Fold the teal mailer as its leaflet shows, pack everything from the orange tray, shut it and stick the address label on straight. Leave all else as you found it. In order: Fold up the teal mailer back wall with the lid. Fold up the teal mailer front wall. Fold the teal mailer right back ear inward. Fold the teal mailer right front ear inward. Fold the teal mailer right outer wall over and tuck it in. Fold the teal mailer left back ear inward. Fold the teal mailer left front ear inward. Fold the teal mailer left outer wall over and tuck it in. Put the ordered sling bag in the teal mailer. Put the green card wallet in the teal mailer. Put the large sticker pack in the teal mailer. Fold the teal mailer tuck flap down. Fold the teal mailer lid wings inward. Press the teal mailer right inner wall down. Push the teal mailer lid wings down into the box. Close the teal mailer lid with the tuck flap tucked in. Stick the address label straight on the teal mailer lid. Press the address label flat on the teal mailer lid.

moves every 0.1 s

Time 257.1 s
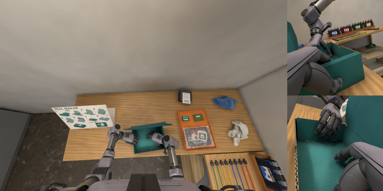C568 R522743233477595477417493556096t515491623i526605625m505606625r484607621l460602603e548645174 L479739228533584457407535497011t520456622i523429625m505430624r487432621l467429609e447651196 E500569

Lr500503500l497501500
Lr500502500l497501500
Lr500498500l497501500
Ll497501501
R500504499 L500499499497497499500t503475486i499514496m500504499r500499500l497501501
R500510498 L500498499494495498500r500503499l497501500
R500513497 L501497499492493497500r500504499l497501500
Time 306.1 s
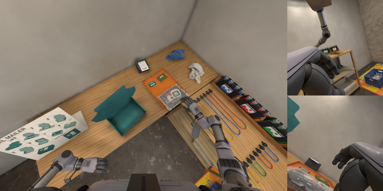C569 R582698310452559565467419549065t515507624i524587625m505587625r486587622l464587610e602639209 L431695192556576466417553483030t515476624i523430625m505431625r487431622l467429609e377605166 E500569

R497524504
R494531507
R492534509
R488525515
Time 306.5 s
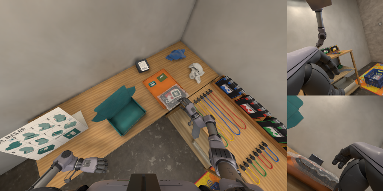C569 R580710313451558565467419549065t515507624i524587625m505587625r486587622l464587610e594642224 L431695192556576466417553483030t515476624i523430625m505431625r487431622l467429609e377605166 E500569

R484512520
R485505520
R482503522
R483499521t500507501
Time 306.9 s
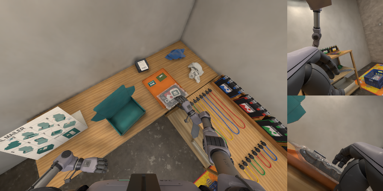C569 R576715318452561563466421551075t516498624i524588625m505589625r486588622l464587610e589640237 L431695191556575465417554482030t515476624i523430625m505431625r487431622l467429609e376605166 E500569

Rt499511500r500499500
R483495515t497517501
Rt496520501i500496501m500496501r500498500e494502502
Rt496521500r500497500e494504498
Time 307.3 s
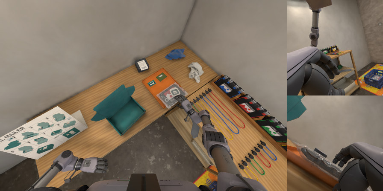C569 R577716320453563561465423553080t518495624i524590625m505590625r485589622l464587610e589639240 L431695191556575465417554482030t515476624i523430625m505431625r487431622l467429609e376605167 E500569

R481492513t495524500i499495500m500494500e493502503
Rt495526500i499494500r500496500e493498510
Rt495528499m500493500e493498511
Rt494530499i499494500m500493500r500496500e493497512
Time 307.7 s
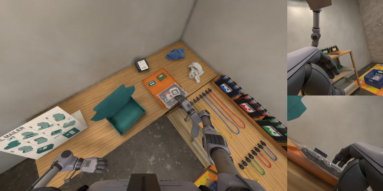C569 R580716318453564561465423553078t517496624i524589625m505590625r485589622l464587610e592640237 L435695190556575465417554483030t515476624i523430625m505431625r487431622l467429609e379605166 E500569

Rt494532498i499493500e493497512
Rt494532498m500492500r500495500
Rt495519501i500496500m500496500r500498500l500499500
R481491515t498515501i500495500m500497500l501496500e493497514
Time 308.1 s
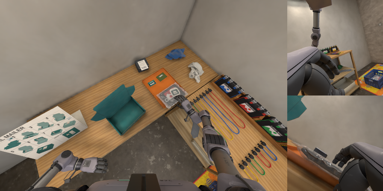C569 R580716318453564561465423554078t516496624i524589625m505590625r485588622l464586610e592640237 L435695190556575465417554483030t515476624i523430625m505431625r487431622l467429609e379605166 E500569

R482491514t499513501r500499500e493496516
R482492513t498513501m500498500e493495516
R482492512e493496515
R483493511e493496514
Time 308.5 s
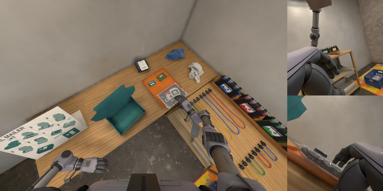C569 R580716318453563562465423553080t518494624i524589625m505590625r485589622l464583610e592639239 L435695190556575465417554483030t515476624i523430625m505431625r487431622l467429609e379605166 E500569

Re494496513
R483493510
hold
R483493509
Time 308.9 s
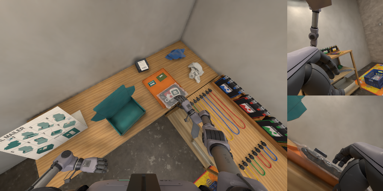C569 R580716318453563562465422552080t518495624i524589625m505590625r485589622l464583610e592638242 L435695190556575465417554483030t515476624i523430625m505431625r487431622l467429609e379605166 E500569

Re494500504
Rr500499500
R484493509
hold
hold
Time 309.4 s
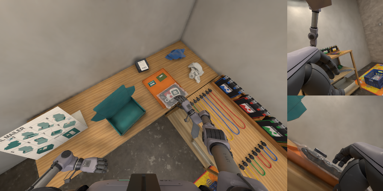C569 R580717318453563562465422552080t517495624i524589625m505590625r485589622l464583610e592637244 L434695190556575465417554483030t515476624i523430625m505431625r487431622l467429609e379605166 E500569

R486490510e498512476
R485484510e501519455
R484478508e502513461
R489471510r500499500
